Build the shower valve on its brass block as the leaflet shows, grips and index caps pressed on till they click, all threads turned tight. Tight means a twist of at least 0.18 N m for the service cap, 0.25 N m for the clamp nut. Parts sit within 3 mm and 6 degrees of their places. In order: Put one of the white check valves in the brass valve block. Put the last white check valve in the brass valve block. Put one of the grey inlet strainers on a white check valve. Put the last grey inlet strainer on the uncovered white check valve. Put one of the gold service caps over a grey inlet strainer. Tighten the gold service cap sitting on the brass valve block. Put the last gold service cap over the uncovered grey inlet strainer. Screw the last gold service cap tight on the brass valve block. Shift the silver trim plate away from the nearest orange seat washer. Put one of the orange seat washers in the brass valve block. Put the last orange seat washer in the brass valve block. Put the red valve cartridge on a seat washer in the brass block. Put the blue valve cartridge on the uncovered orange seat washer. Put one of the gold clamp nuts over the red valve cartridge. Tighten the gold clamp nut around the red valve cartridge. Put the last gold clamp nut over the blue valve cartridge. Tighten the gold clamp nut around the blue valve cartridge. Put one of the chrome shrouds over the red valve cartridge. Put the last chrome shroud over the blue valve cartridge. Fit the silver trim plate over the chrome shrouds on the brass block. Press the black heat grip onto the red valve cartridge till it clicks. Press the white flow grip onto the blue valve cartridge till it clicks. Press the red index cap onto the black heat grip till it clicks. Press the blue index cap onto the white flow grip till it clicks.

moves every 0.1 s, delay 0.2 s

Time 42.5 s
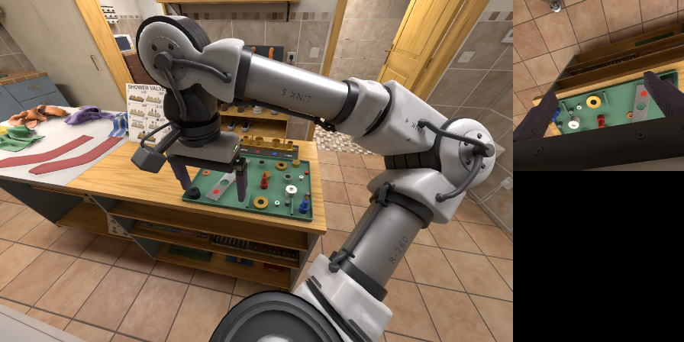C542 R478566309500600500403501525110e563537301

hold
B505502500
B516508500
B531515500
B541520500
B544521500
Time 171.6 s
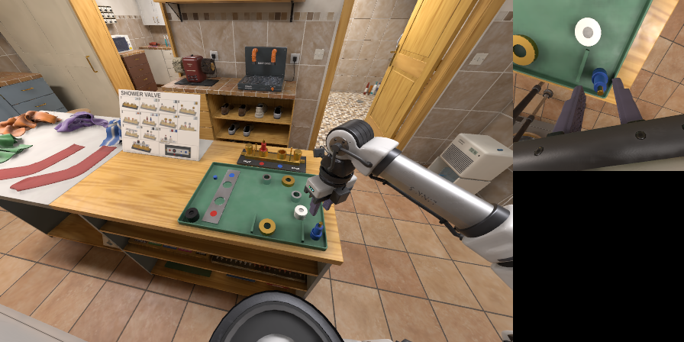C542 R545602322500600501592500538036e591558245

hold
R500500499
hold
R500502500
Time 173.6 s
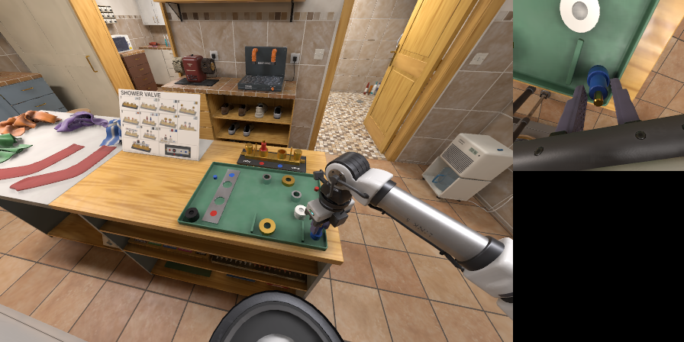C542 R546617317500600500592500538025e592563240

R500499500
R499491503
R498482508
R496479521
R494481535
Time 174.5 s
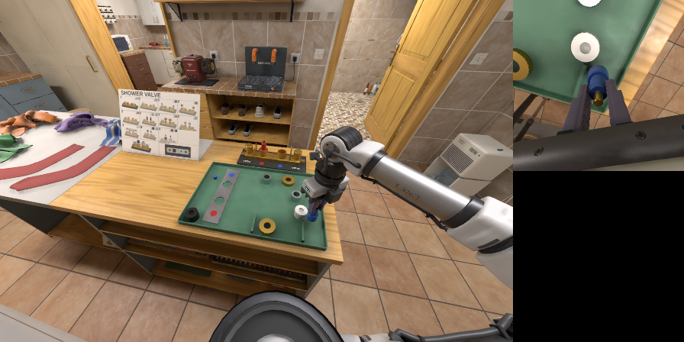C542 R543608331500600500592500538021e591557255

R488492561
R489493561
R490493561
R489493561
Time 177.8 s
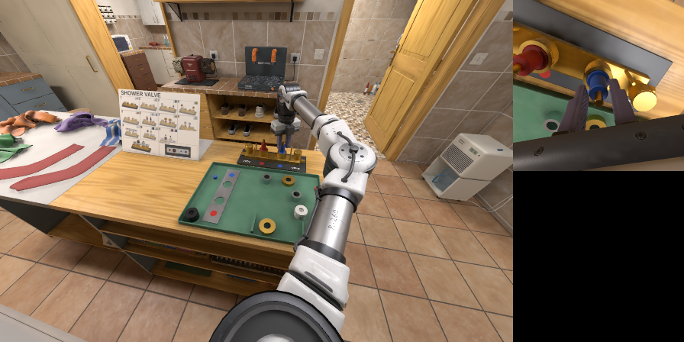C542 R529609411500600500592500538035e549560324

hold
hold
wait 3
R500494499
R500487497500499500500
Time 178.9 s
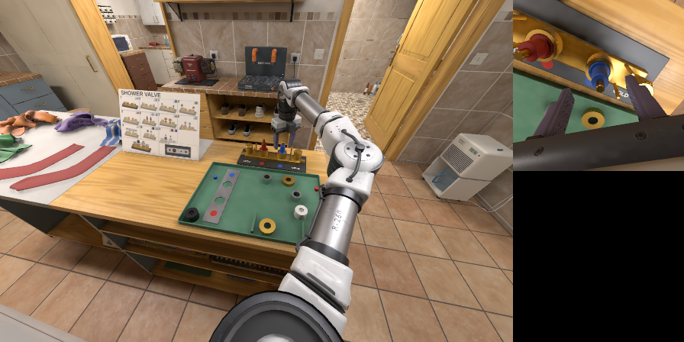C542 R529605408500600500589500546067e551558322

R504510468500461499500
R503512469499457500500
R503513470498455500500
R503514470499454500500
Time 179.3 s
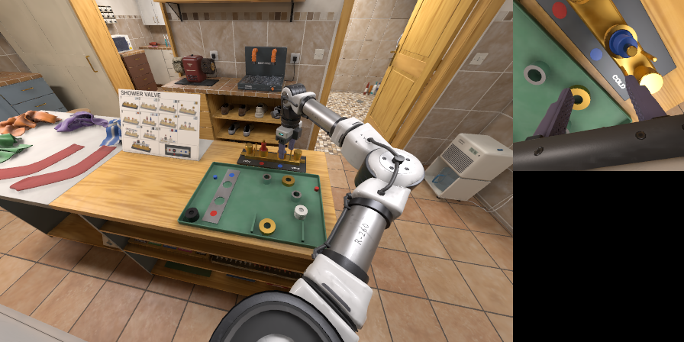C542 R531606395501600501556499583067e563558313

R504516470499454500500
R504517472499455500500e519517482
R502518478499461500500
R501517485499467500500
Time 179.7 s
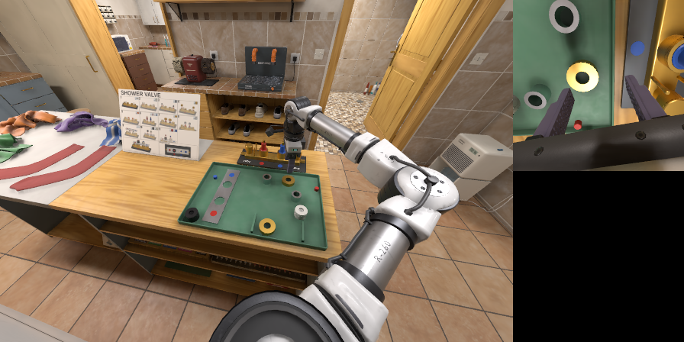C542 R532612382500600501493499600067e573562303

R501514492499475500500
R501510497500483500500
R500505499500491500500
hold
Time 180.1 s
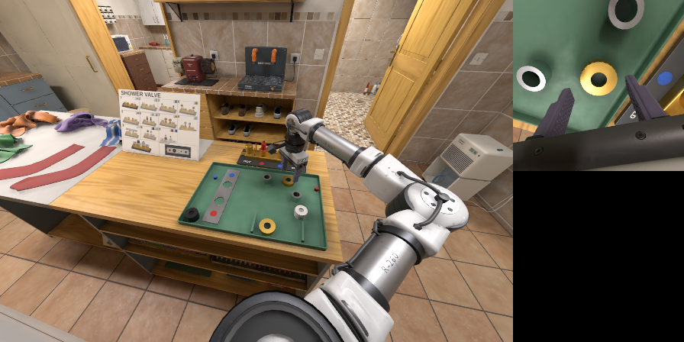C542 R533619377500600500451500587067e577568299

R500500500
hold
R500502500500499500500
R500510501500492500500
R500519502500487499500
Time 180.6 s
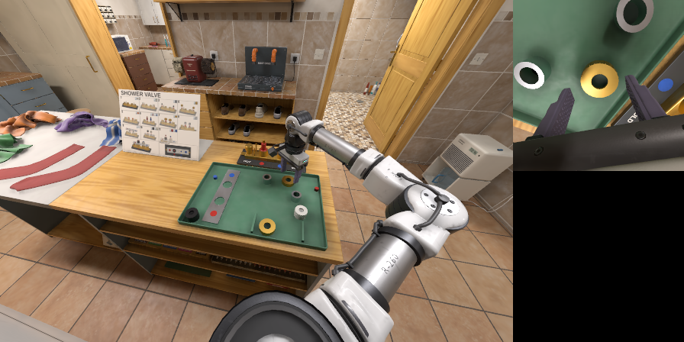C542 R533620377500600500446500584067e578569299

R500520501500490500500
R500515500500496500500
R500508500
hold
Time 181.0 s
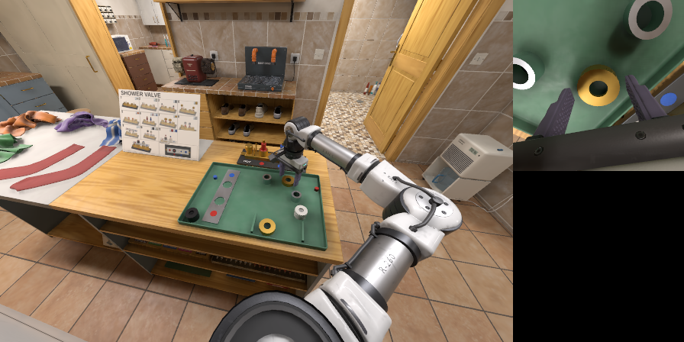C542 R532626377500600500436500577067e578572299

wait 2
R500500500500500500460
R500500500500500500460
R500500500500500500460
hold
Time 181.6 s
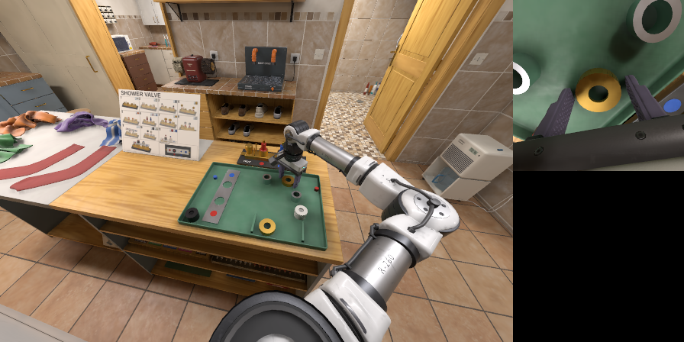C542 R532628377500600500435500576067e578573299

R500500500500500500460
R500500500500500500490
R500494500500495500490
R500484501500488500490
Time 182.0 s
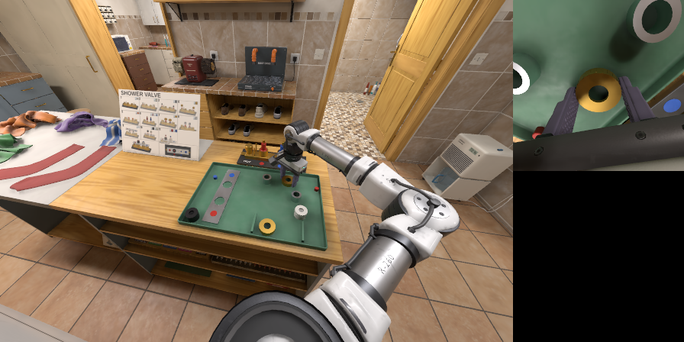C542 R532628377500600500435500576052e578573299

R496472507500483500500
R490465516500481500500
R482462527500480499500
R476462538500480499500
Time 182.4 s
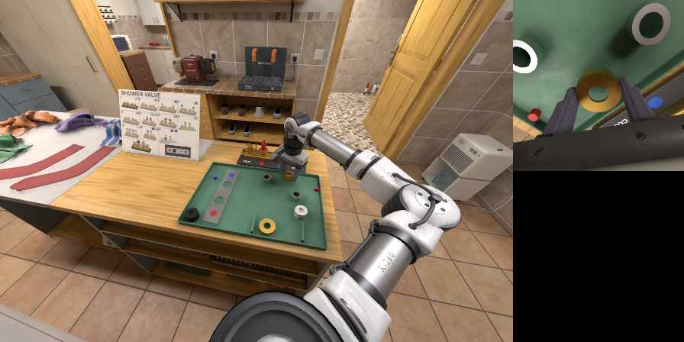C542 R531620379500600500422500563052e577570300

R470464545500481500500
R468467548500481500500
R468471549501480499500
R469476549501480499500
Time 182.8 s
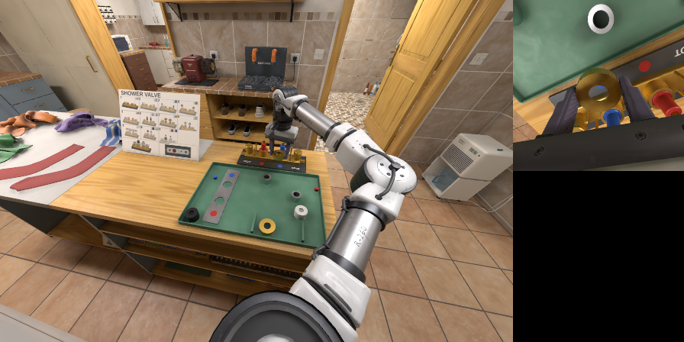C542 R521605395499600499408500538052e563562314

R475490541501481499500
R484510527501481499500
R493523514501481499500
R498524505501481500500
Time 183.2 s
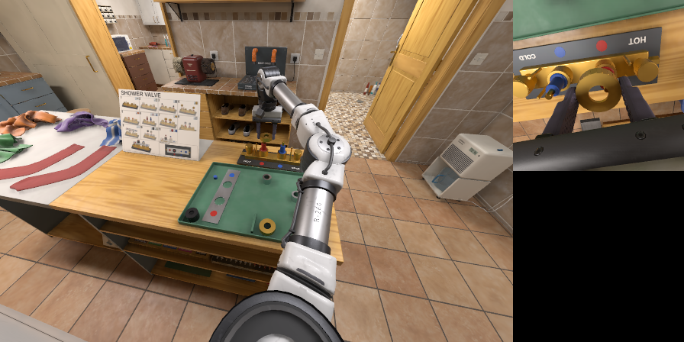C542 R509598414500600499401500510052e538558329

R500516501501485500500
R501508500500492500500
hold
hold
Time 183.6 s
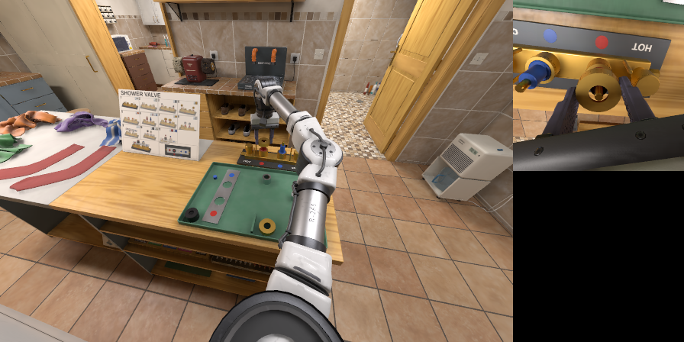C542 R508606416500600500401500486052e535562331

hold
R500501500
R499503500
R499505500
R500506500
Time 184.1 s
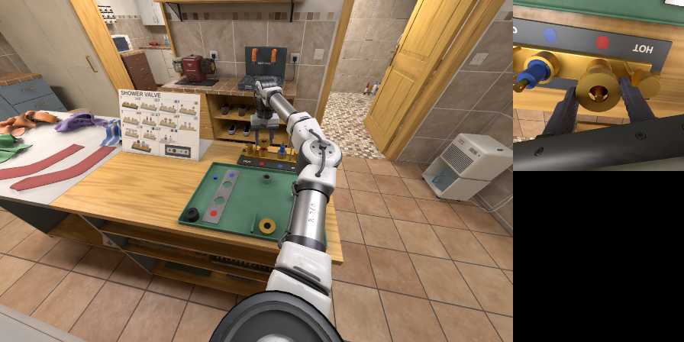C542 R508607416500600500401500485052e535563331

R500511500
R500515500
R500513500
R500507500
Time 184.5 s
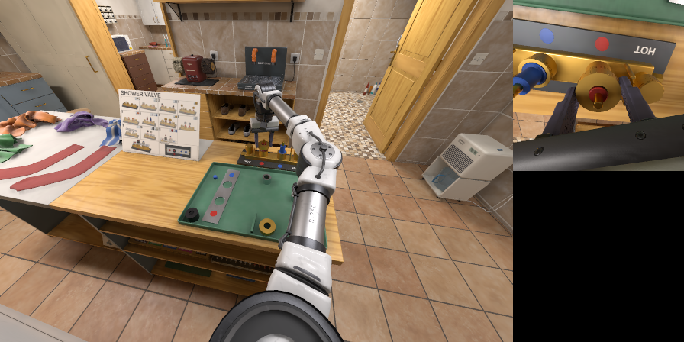C542 R508611416500600500401500485052e536565331

R500503499
R500503499
hold
R500501500
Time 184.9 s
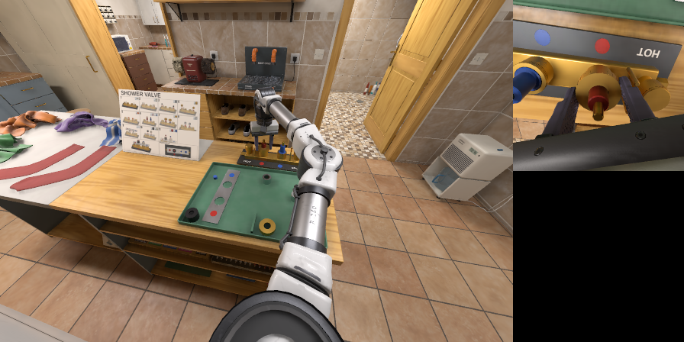C542 R508614416500600500401500485052e537567331

hold
hold
R500500500
R500501500500504500500
R500501500500523500500
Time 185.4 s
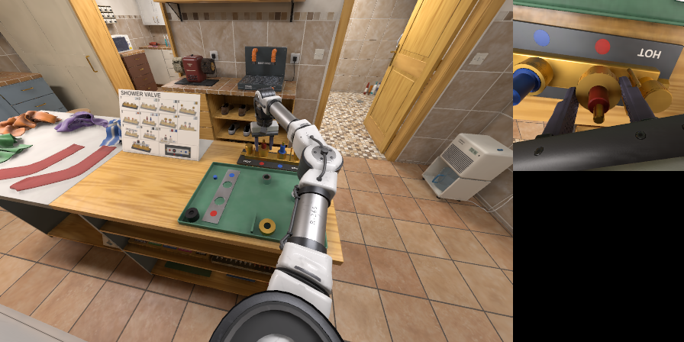C542 R508615416500600500401500485052e537567331

R500501500500544500500
R500501500501554500500
R500501500501556501500
R500501500501557501500
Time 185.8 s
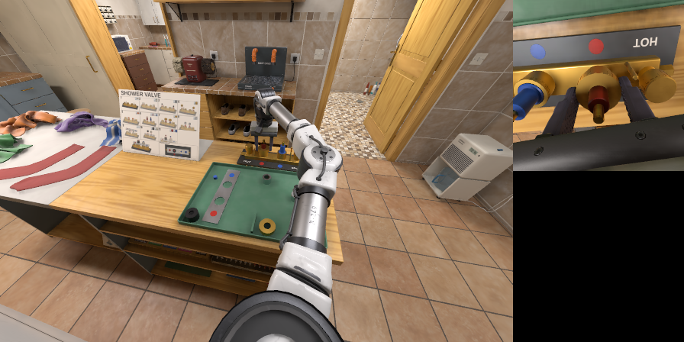C542 R508615416500600500402500518052e537567331

R500501500500557501500
R500501500501557501500
R500501500501556501500
R500501500501556502500
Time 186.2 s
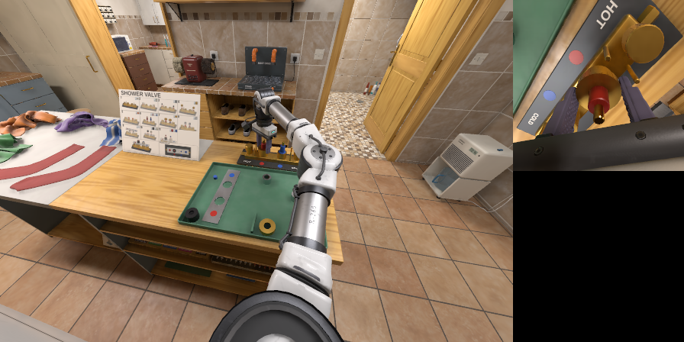C542 R508615416501600500446501584052e537566331

R500501500502557502500
R500501500502557501500
R500501500501556500500
R500501500501556500500
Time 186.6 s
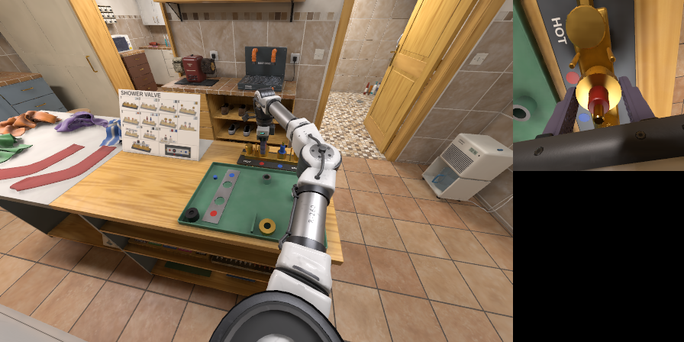C542 R508615416500600499526501597052e536566331

R500501500501557500500
R500501500501557500500
R500501500501557500500e502503499
R500501499501556500500
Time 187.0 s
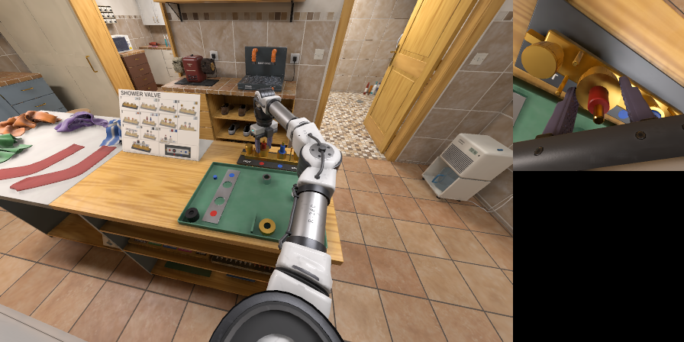C542 R508615416500600499589500547052e536565331

R500501499501556500500
R500501499501557501500
R499501500500557501500
R499501500500556501500
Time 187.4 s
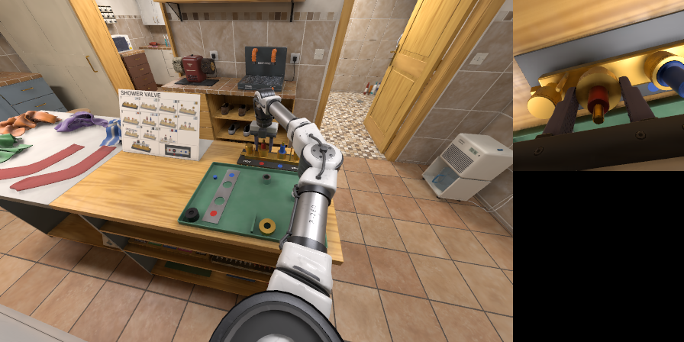C542 R508615416500600500594500467052e537565331

R499501500501556501500
R500501500501557501500
R500501500501557502500
R500500500501557502500
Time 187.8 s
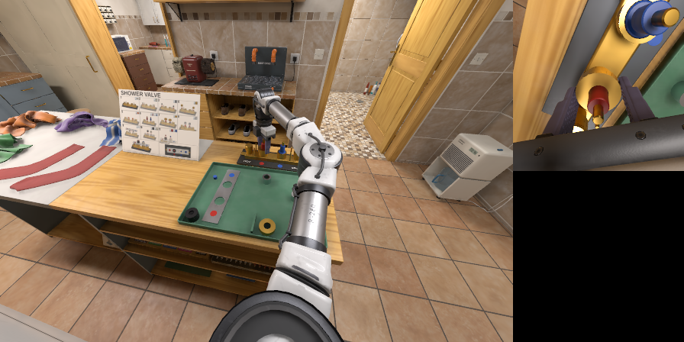C542 R508615416501600500539499408052e536565331

R500500500501556501500
R500500500501556501500
R500500500502553501500
R500500500501534500500
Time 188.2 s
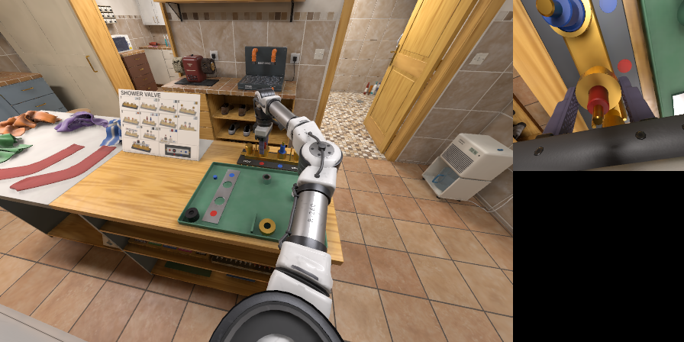C542 R508615416500600499459499409052e536564331

hold
hold
R500500500501500500500
hold
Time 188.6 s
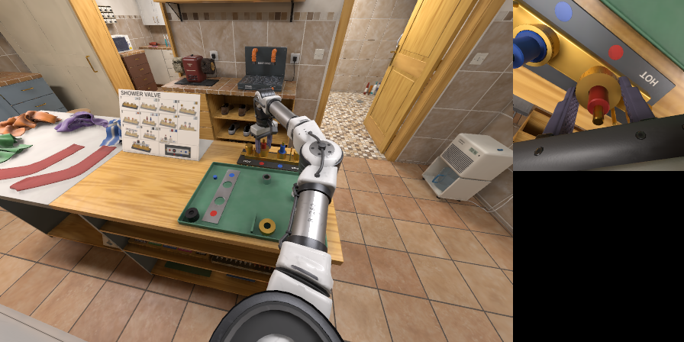C542 R508615416500600499420499440052e536563331

hold
R500501500500500499510
R500501500500500499507
hold
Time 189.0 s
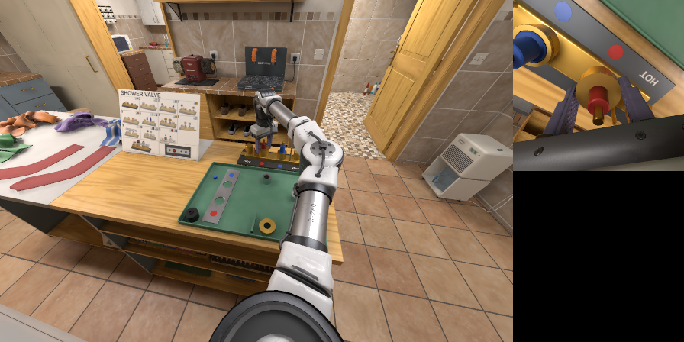C542 R508615416499600500420499440052e537563330

hold
R500500500501496500500
R500499500500477500500
R500499500500456499500
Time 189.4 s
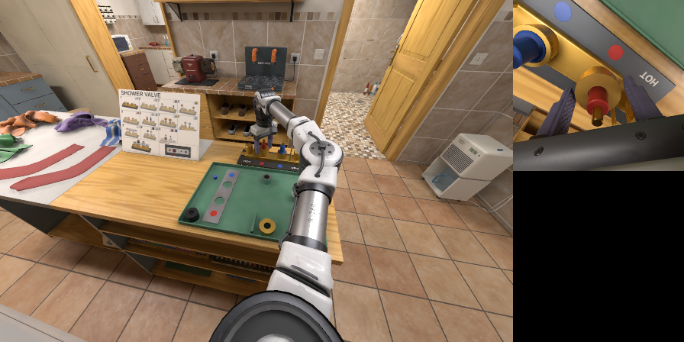C542 R508615416500600500420500440059e537563331

R500500500500445499500
R500500500500444499500
R500500500499443499500
R500500500499443499500
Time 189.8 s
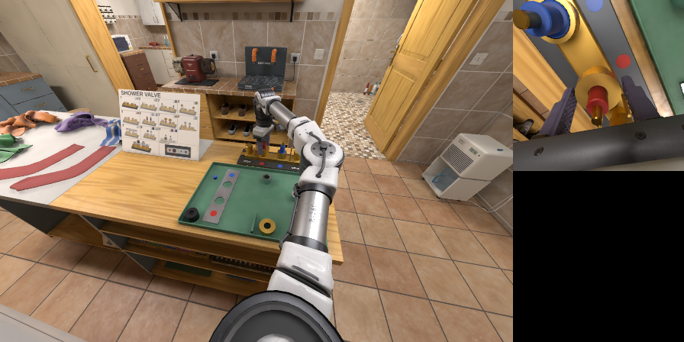C542 R508615416500600500461500408059e537564330

R500500500500443499500
R500500500500443499500
R500500500500443499500
R499500500499443500500
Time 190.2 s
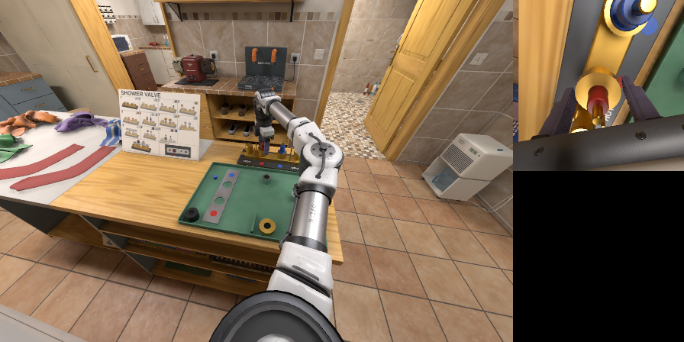C542 R508615416500600500542500409059e537564331

R500500500499443500500
R500501500500443499500
R500501500500443499500
R500500500500443499500
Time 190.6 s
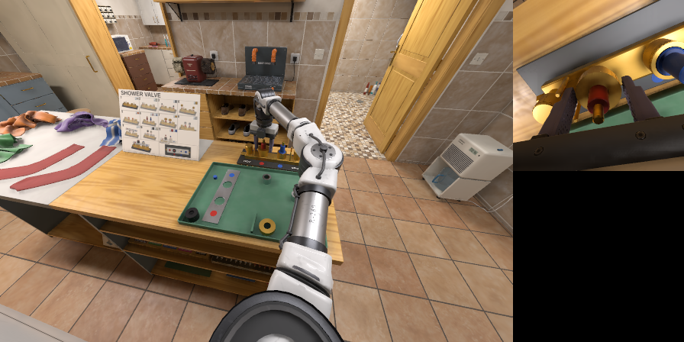C542 R508615416500600500595500470059e537565331

R500500500500443499500
R500500500500443499500
R500500500499443499500
R500500500499444499500
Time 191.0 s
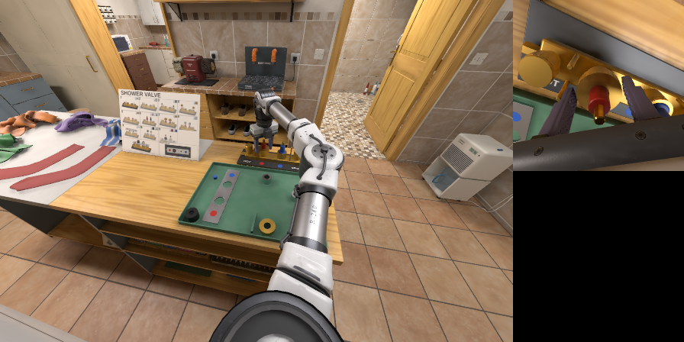C542 R508615416500600500586500551059e538566331

R500500500499444499500
R500500500500443500500
R500500500500443500500
R500500500500443499500
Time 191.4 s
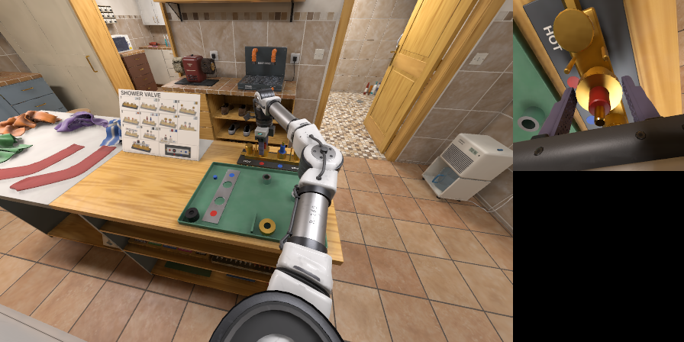C542 R508615416500600500521500598059e537566331

R500500500499443499500
R500500500499443499500
R500500500500443499500
R500500500500443499500
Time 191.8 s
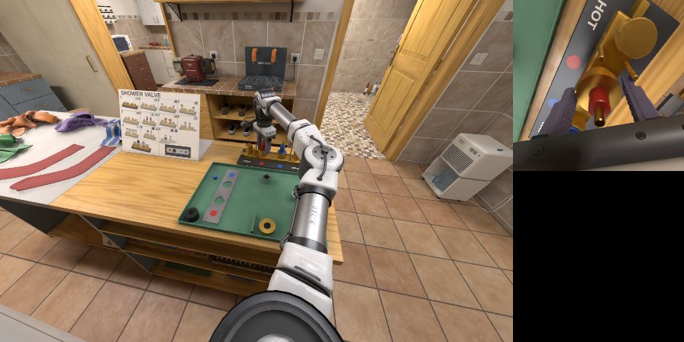C542 R508615416500600500442500581059e537567331

R500500500500443499500
R500500500499447499500
R500500500499466500500
R500500500500487500500
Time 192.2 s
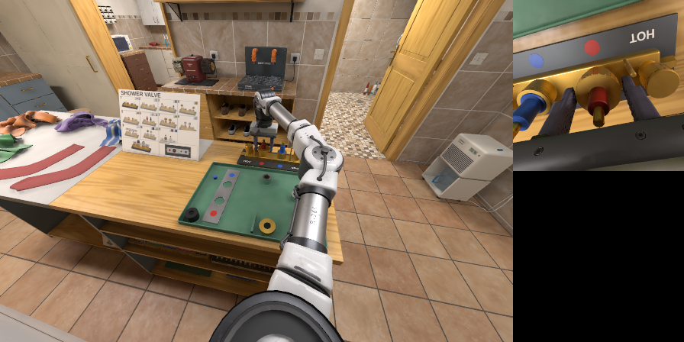C542 R508615416500600500401500511059e538567331

hold
hold
R500500501500500500460
R500500501500500500460
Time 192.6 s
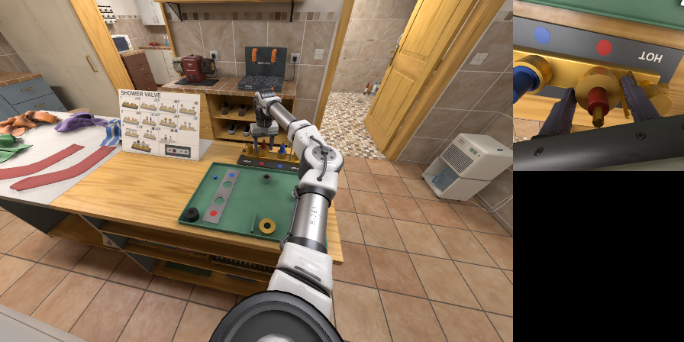C542 R508615416500600500402500481059e538567331

R500500500500500500460
hold
R500500500500500500460
R500500500500500500490
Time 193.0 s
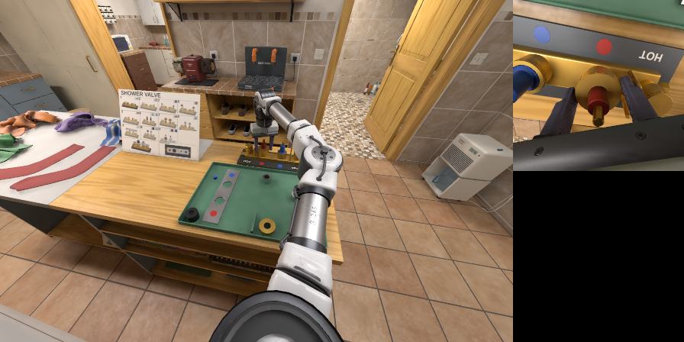C542 R508615416500600500402500481053e537567331

R500500500500504500490
R500500499500524500490
R500500499500544501500
R500500499500555501500
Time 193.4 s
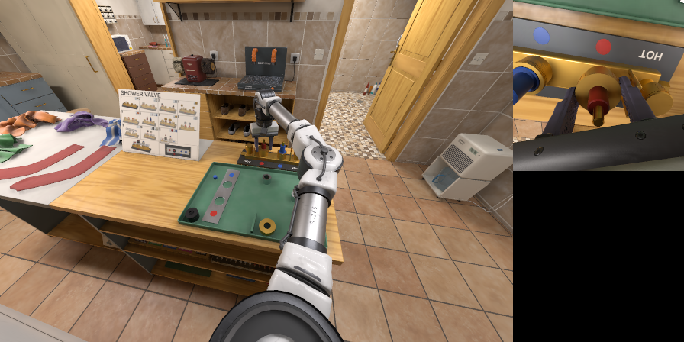C542 R508615416500600500401500487052e537567331

R499500499501557501500
R499500500501557501500
R499500500501557502500
R499500500501557502500e501503501
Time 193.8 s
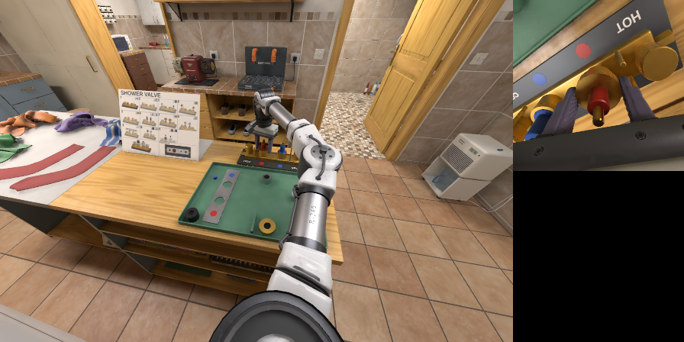C542 R508615416501600500420501560052e537566331

R499500500502557502500
R499500500502557502500
R499500501502558502500
R499500501502557501500
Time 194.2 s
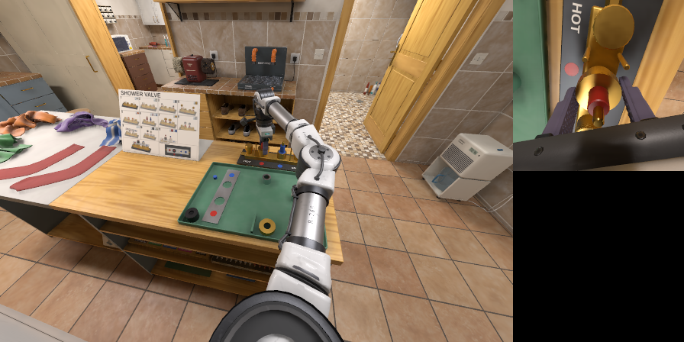C542 R508616416501600499491501600052e536567331

R499500501502557500500
R500500501502557500500
R500500501502557500500
R500500501502557500500
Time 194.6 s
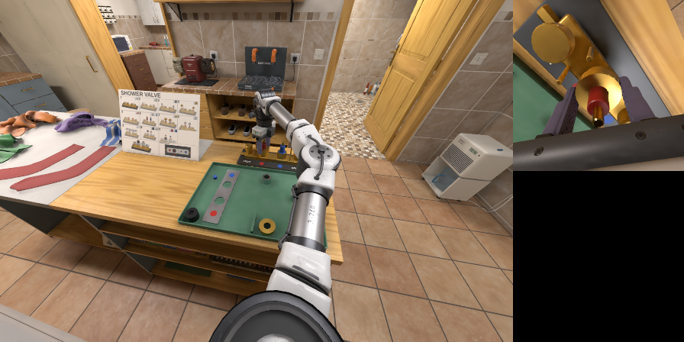C542 R508616416500600498568501573052e536566331

R500500501502557500500
R500500501501557500500
R500500501501557500500
R501500501501557500500
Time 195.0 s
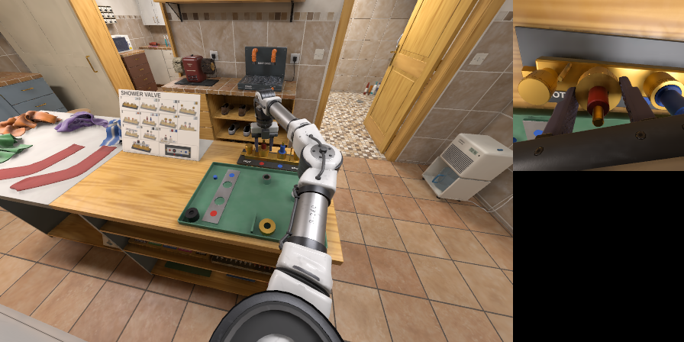C542 R508616416499600500600501499052e537566331

R501500501501557500500
R501500501501557501500
R501500501501557501500
R501500501501557501500
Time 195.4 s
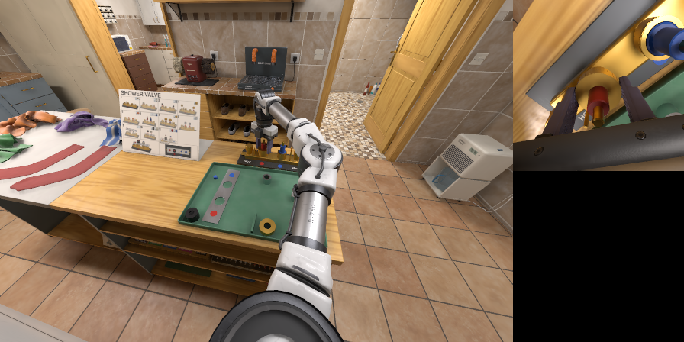C542 R508616416500600499567499425052e537565331

R501500500502558501500
R501500500502558501500
R501500500502557501500
R501500500502557500500
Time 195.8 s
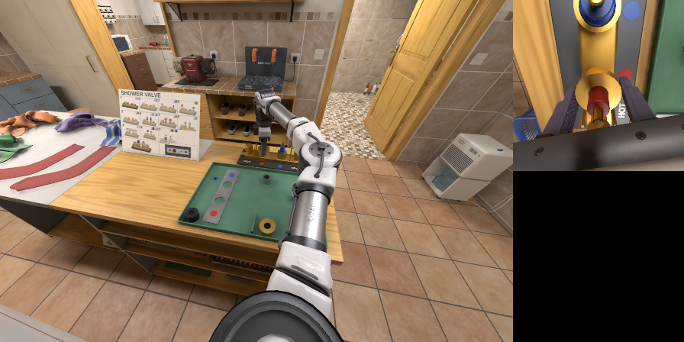C542 R508616416500600499489499401052e536564331

R501500500501553500500
R501500500501534500500
R501500499501513500500
hold
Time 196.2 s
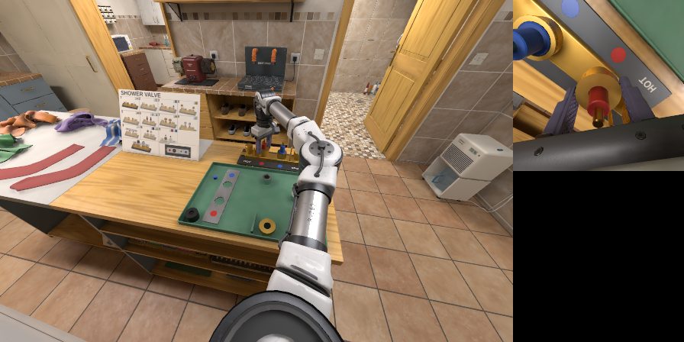C542 R508616416500600499423499437052e536563331

hold
R501499499500500499510
R501499499500500499506
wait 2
R500500500501495499500
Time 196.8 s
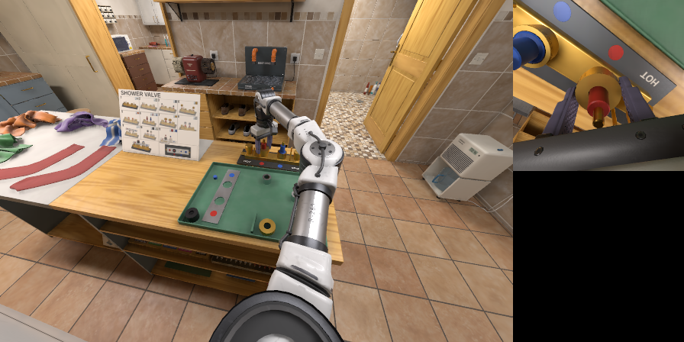C542 R508616416499600500419499441052e537563330

R499501501500476500500
R499501501500456500500
R500500500500445499500
R500500500500443499500
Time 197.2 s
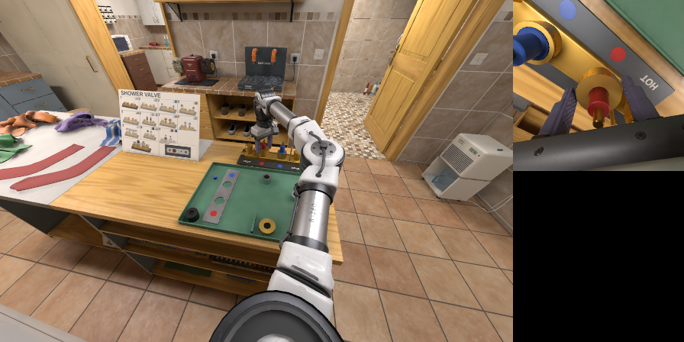C542 R508616416500600500429500430058e537563330

R500500500499443499500
R500500500499443499500
R500500500500443499500
R500500500500443499500
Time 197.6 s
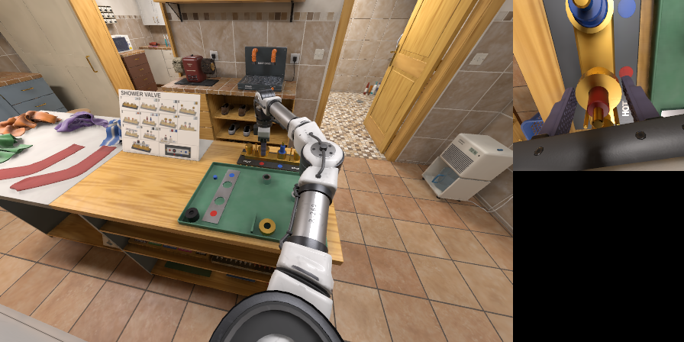C542 R508616416500600500502500400058e537564331

R500500500500443499500
R500500500500443499500
R500500500500444499500
R500500500499444500500
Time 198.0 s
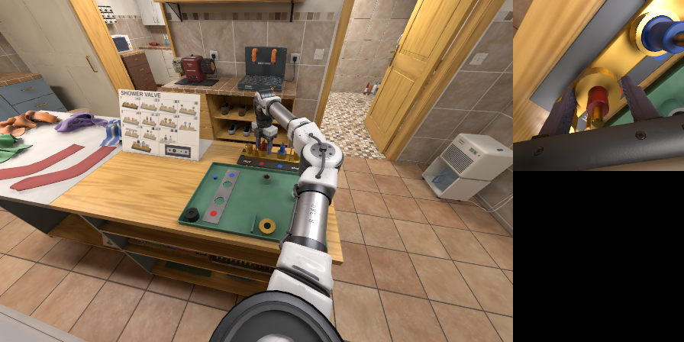C542 R508616416500600500575500434058e537565331

R499500500499443500500
R499500500500443499500
R500500500500443499500
R501500500500443499500
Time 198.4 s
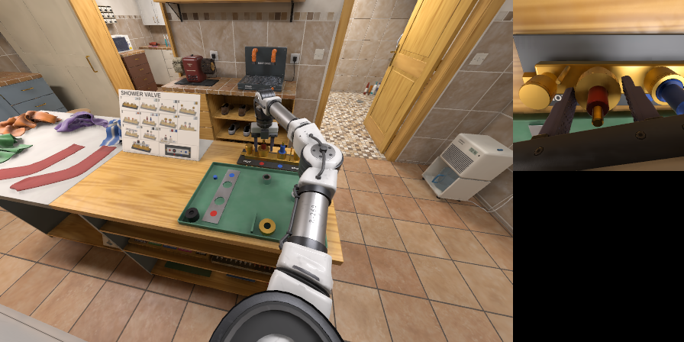C542 R508616416500600500599500511058e537565331

R500500500500443499500
R500500500499443499500
R500500500499443499500
R500500500499443500500
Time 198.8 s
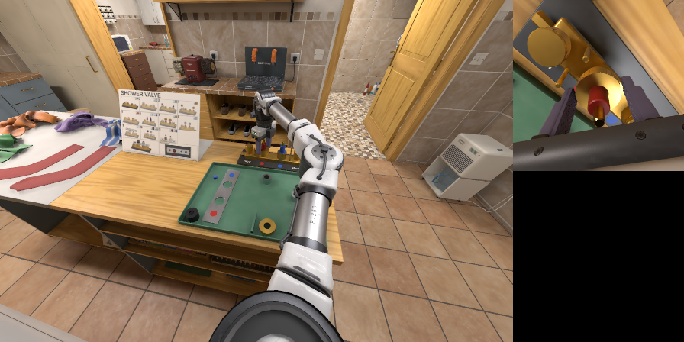C542 R508616416500600500558500581058e538566331

R500500500500443500500
R500500500500443499500
R500500500500443499500
R500500500499443499500
